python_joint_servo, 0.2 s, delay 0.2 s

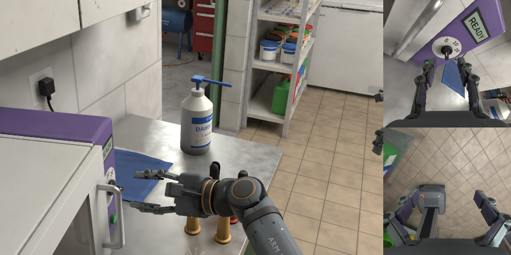R joints 50 0 51 0 -101 0, 641 -216 60, 0 0 -100, 0 -100 0, 106. L joints -1 39 99 -25 -51 -60, 591 532 149, 73 63 -27, 56 -33 76, 45. Torso joints 788. Camera -42 703 650, 81 -35 -48, -38 -92 3
right.servo_j([0.866, -0.001, 0.890, -0.002, -1.754, 0.000])
right.gripper.move(0.106)
left.servo_j([-0.010, 0.672, 1.731, -0.442, -0.886, -1.040])
left.gripper.move(0.045)
torso.move(0.788)

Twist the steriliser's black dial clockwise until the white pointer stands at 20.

right.servo_j([0.868, -0.001, 0.884, -0.002, -1.752, 0.000])
left.servo_j([0.090, 0.632, 1.574, -0.465, -0.786, -1.069])
left.gripper.move(0.030)
